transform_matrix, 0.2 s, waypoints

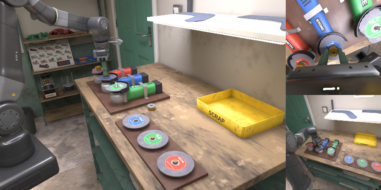R 547 18 125, 0 0 -100, -68 -74 0, 30. Base. Camera -54 -884 474, 62 67 -42, 71 -70 -7
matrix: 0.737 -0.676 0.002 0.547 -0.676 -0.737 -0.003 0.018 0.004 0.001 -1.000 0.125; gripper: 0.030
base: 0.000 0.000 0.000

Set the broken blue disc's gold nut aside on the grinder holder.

matrix: 0.999 -0.043 0.004 0.545 -0.043 -0.999 -0.002 0.020 0.004 0.002 -1.000 0.129; gripper: 0.001
